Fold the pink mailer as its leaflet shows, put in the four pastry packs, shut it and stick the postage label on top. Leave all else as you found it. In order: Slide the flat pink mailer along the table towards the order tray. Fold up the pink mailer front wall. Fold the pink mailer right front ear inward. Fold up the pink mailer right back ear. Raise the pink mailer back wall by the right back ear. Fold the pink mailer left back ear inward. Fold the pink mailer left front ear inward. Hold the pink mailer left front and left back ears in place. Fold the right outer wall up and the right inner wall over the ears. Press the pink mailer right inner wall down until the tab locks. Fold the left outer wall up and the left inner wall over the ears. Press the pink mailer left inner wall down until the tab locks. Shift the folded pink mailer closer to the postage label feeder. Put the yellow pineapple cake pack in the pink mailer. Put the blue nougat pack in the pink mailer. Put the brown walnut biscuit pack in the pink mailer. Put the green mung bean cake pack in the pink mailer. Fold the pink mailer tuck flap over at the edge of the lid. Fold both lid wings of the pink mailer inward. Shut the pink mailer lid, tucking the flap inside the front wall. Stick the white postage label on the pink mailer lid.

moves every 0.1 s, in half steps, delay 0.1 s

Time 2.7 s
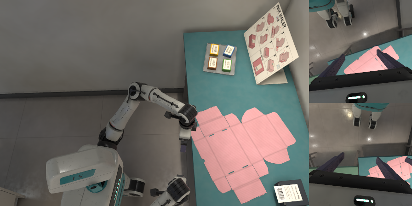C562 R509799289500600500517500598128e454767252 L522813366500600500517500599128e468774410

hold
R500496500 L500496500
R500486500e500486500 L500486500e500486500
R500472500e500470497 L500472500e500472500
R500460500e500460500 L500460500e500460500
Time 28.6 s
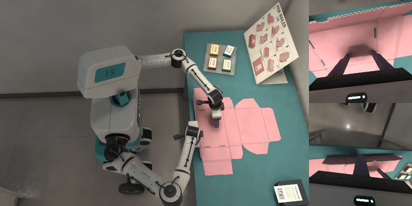C562 R544852383515593535496465594000e504779292 L572863413515599501498500600090e518796474

R571532500
R552540499e515516516
R535542500
R528536499
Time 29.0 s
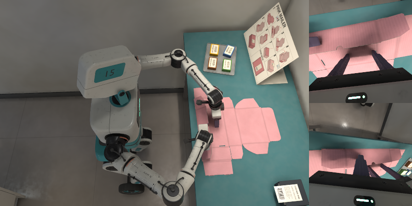C562 R553857384515591538495462593000e506783294 L572863413516599501497500600090e518796474

hold
hold
hold
hold
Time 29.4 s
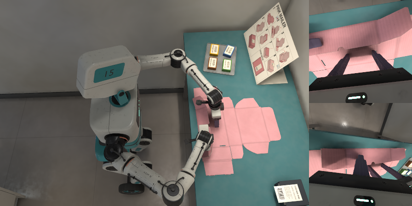C562 R553858384515591538495462593000e506783294 L572863413516599501497500600090e518796474

hold
R498510487
R479492473
R453476451
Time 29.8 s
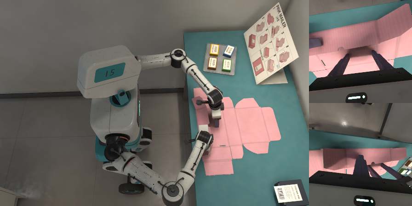C562 R552856382516591538495462593000e504783292 L572863413515599501497500600090e518796474

R434468436499500499500
R432488423498496490500
R446518414498494487500e406514424
R484536417500496492500e426518448
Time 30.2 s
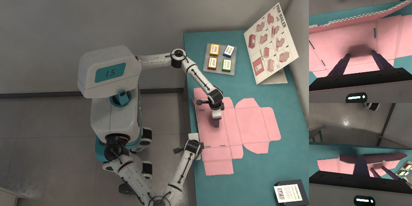C562 R538854365521590537491464593000e487783276 L572863413515599501497500600090e518796474

R527536430
R562520459
R583502495
R582490532
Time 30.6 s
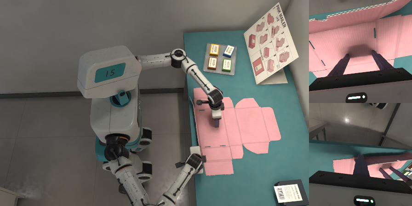C562 R549858357522590538490463592000e486786275 L572863413515599501497500600090e518796474

R570486557
R545488575e564482557
R517492584
R487496578
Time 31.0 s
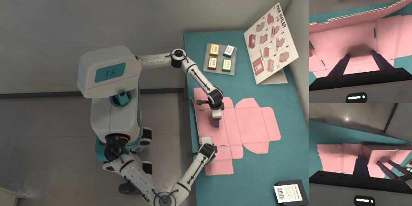C562 R558856372521590537490464593000e500783287 L572863413515599501497500600090e518796474

R466500566
R458502546
R462502530
R476502514
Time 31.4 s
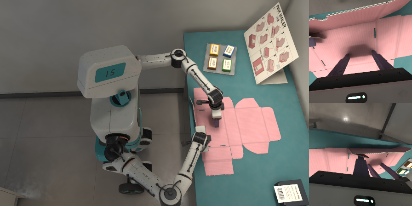C562 R550855382522590537490464593000e503781291 L572863413515599501497500600090e518796474

R496502502
R518502484
R537498466
R551496441e484500482
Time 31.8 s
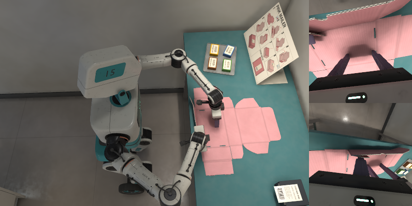C562 R553855379522590538490464593000e502782289 L572863413515599501497500600090e518796474

R559496421
R560498408497500500500
R557506409490500502500
R575512428478502504500
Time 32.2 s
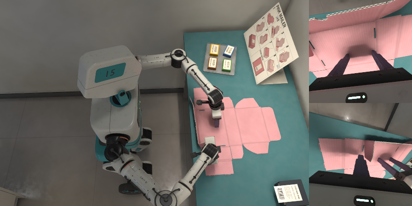C562 R565855361521591535490466594000e498783285 L572863413515599501497500600090e518796474

R596514450468504506500e558482570
R605516463463504504500
R605516466463504504500
R587516471469502504500
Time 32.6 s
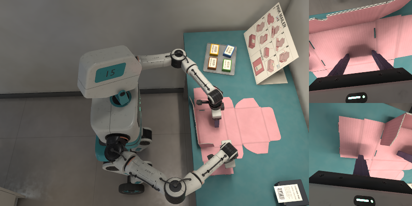C562 R588858351517598509493492599000e512782303 L572863413515599501497500600090e518796474

R564510481477502501500
R535506489487502499500
hold
hold
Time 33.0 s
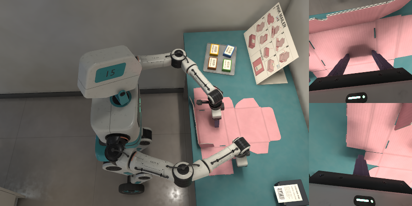C562 R594859349517599502494499600000e517783314 L572863413515599501497500600090e518796474

R503502500499500499500
R503506500
R504522501
R504538504
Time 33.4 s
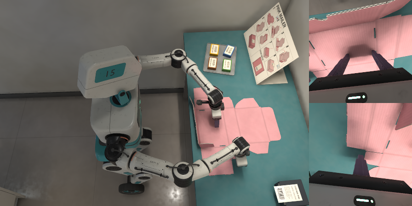C562 R594860349517598501494500600000e517784314 L572863413515599501497500600090e518796474

R502532518
R500514533e508496521
R500506530e505496515
R499502521e503496508
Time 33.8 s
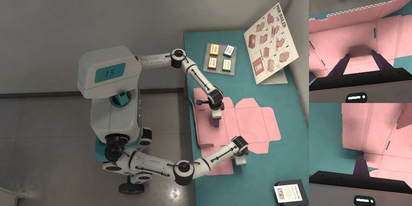C562 R594864351518598499495502600000e518785316 L572863413515599501497500600090e518796474

R500482524e500488506
R501460528
R500452535
R498464528
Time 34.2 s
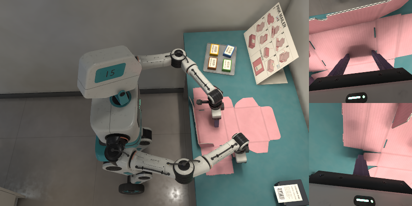C562 R595857354518598499495502600000e518782318 L571863414515599501498500600089e518796474

R500492497
R503520465
R503544459
R502552480
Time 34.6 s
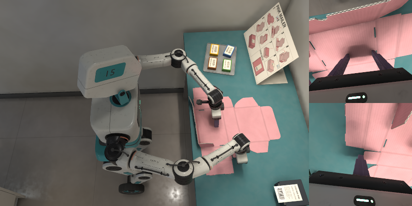C562 R595859349517598501494500600000e517783314 L571863414515599501498500600089e518796474

R500538511
R501514531
R501486534
R501468528e502478515
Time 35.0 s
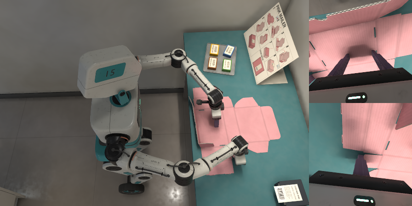C562 R594862352517598500494501600000e518785316 L571863414515599501498500600089e518796474

R500456538e502472518
R501456552e504474528
R498466569
R498482585504498501500
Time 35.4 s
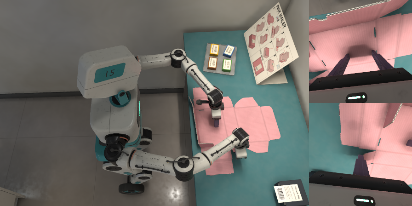C562 R594851360518598500495501600000e518779322 L571863414515599501498500600089e518796474

R498508591517498502500
R502516578531498502500
R500530565540496501500
R499540554541496503500
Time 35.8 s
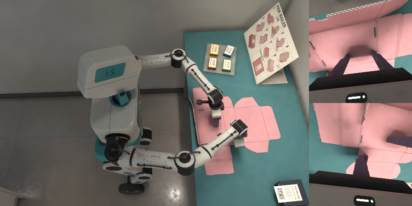C562 R593854378516597519492482598000e520784324 L571863414515599501498500600089e518796474

R501544531535498503500
R503540511526498502500e498536476
R503526503513498501500
hold
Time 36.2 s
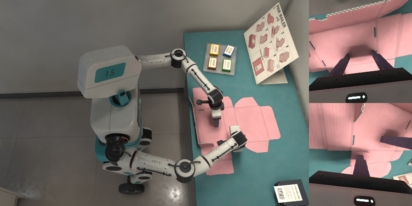C562 R592861382514591538491463592000e519792319 L571863414515599501498500600089e518796474

hold
hold
R480494492499500501513
R458480486497500500536
R451464476489500500500 L496528502
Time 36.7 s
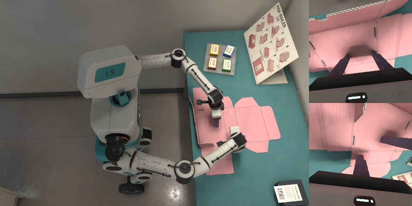C562 R588859381514592537491464593000e517790313 L571863414514599501498500600089e518796474

R456456471476500502540
R475456468462502503540e502432524
R497460468453502503527e512440558
R523474475460500502500e518468571
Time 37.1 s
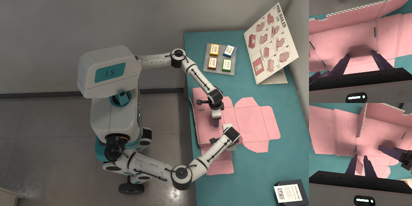C562 R582850375514597518492483598042e516778316 L571863414515599501498500600089e518796474

R542496484473500502500e517494573
R555514494486500501500e518514571
R562524503e516530572
R561526505e511536573
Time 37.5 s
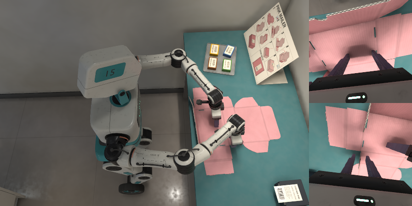C562 R591850372513599501492500600042e520780332 L571863414515599501498500600089e518796474

R551522504500500500460e506536573
R531514502501500499460e503518547
R513508501500500497460e501502514 Le497506497
hold
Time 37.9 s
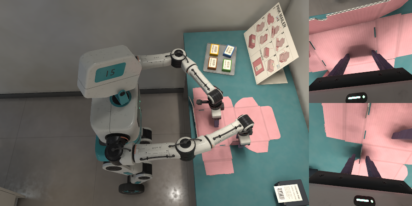C562 R599853373514599501492500600042e521784342 L571863414515599501498500600089e518796474

hold
R503504500501500501480
hold
hold
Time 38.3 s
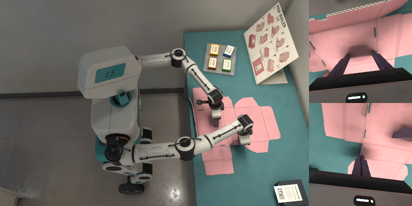C562 R599853373514599502492500600002e521784342 L571863414515599501498500600089e518796474

R503504497499500501500
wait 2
R489492498499500499506
R473480497500500497500
R456474497501498499500
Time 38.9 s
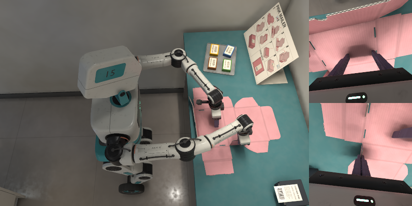C562 R597852373518598500494501600002e520781334 L571863413514599500499500600089e518795474

R446470502501496501500
R442480504501496501506
R441492502501496501500
R439506504503496503500
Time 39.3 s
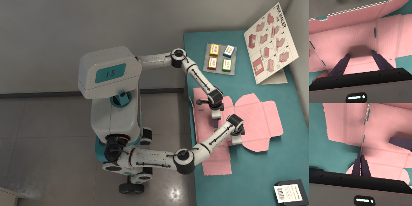C562 R588848372522598500494501600003e517774321 L571863413514599500500500600089e518795474

R439520504501496501500
R442534504500496503500
R449546502500496503500
R459554503
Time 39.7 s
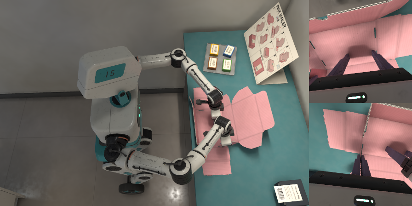C562 R578850371526597501494500600003e514773312 L570863413514599500500500600090e518796474

R472560504502496504500
R485562505
R496560504
R500558506
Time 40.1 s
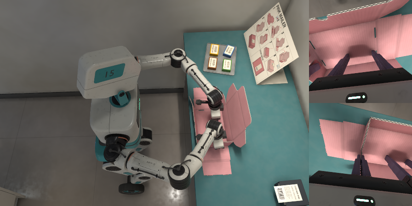C562 R572858371526597502494500600003e514776310 L571863413515599500500500600090e518796474

R502554504
R503540503
R504530504500498503500
hold
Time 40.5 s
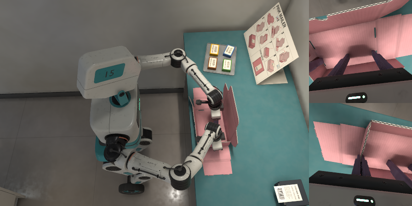C562 R572863371526597502493500600003e514778310 L571863413515599500499500600090e518796474

hold
L491506513503500503487
L480482525501500501465
L478462545490500499500
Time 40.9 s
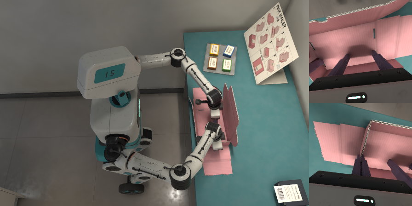C562 R572863371525597502493500600003e514778310 L568862415514599501499499600090e517795477

L484454561476500497460
R501530501 L495474577462500497460
L503492585452502496460e423530636
L508500586449502496460e406536628
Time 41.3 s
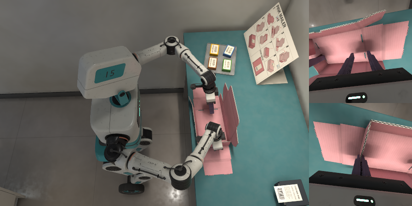C562 R572863371526597502493500600003e514777310 L566855431518595475500526597050e505798504

L508502586449502494460e406534604
L512504582449502494460
L521500577450500495463
L546506565460500496500
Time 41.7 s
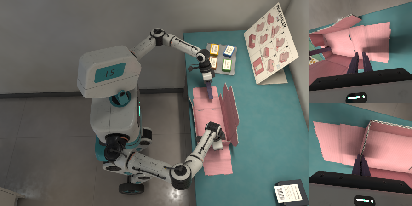C562 R572863371526597502493500600003e514778310 L567854448522578441503560580010e486805522

L571510547473500497500
L591514519
L600518500497500500500
L572516460
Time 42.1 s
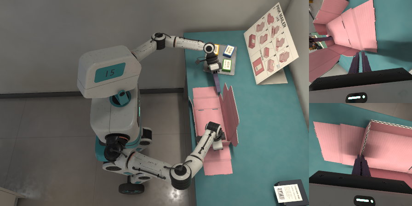C562 R572863371526597502493500600003e514778310 L585856455523569431504570571010e496810513

L527514424e528500466
L475508433
L435504464
L421506473
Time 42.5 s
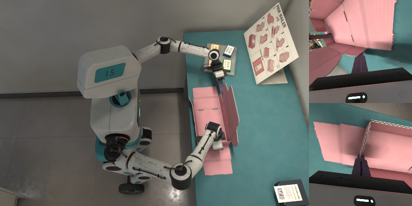C562 R572863371525597502493500600003e514777310 L581857443524569432504569572000e495811513

L425504458
L446504434
L474504419e514498488
L504504419
